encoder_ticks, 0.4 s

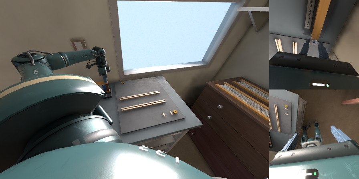R joints 149 30 -117 92 -41 98 -128, 390 -145 473, 0 0 -100, 0 -100 0, 110. L joints 89 99 -96 87 -90 83 -43, 306 622 144, -1 0 -100, 51 86 0, 30. Torso joints 457. Base. Head 47 42. Camera 86 61 552, 51 54 -67, 73 -68 0
3747,2394,716,3091,1580,3159,593,110,3059,3174,952,3034,1027,2992,1558,30,457,0,0,2048,2583,2526

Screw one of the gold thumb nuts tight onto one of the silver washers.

3747,2394,716,3091,1580,3159,593,110,3070,3167,999,3082,1021,3050,1624,42,457,0,0,2048,2583,2526
